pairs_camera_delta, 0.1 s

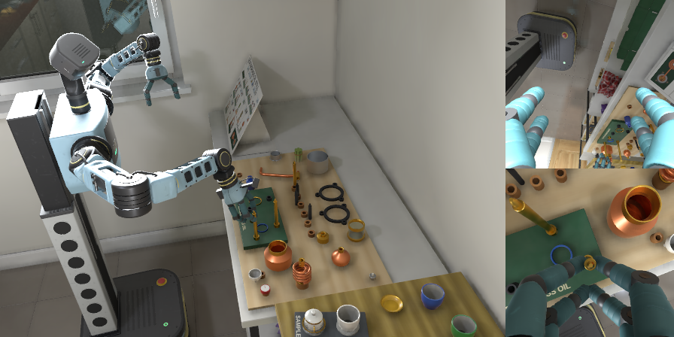R -13 152 1528, 42 80 42, -20 54 -82, 4, tips 19 -10 129, 19 10 131, -19 4 130, -19 -5 130. L -355 -275 1935, 20 94 27, 92 -27 27, 99, tips 19 58 131, 19 -57 131, -19 -57 131, -19 57 131. Base. Camera 1110, -8 -82 -57

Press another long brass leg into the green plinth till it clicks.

R: position x=-1 y=+7 z=+4 rotation rx=+0.1 ry=-0.8 rz=+1.0 grip=-4 thumb thumb_x=-1 thumb_y=+29 thumb_z=-18 index index_x=+0 index_y=-43 index_z=-37 middle middle_x=+0 middle_y=-39 middle_z=-36 ring ring_x=+0 ring_y=+39 ring_z=-35 | L: position x=+2 y=+0 z=-1 rotation rx=+0.0 ry=-0.1 rz=+0.1 grip=+1 thumb thumb_x=+0 thumb_y=+0 thumb_z=+0 index index_x=+0 index_y=+0 index_z=+0 middle middle_x=+0 middle_y=+0 middle_z=+0 ring ring_x=+0 ring_y=+0 ring_z=+0 | base forward=+0 left=+0 turn_left=+0.0
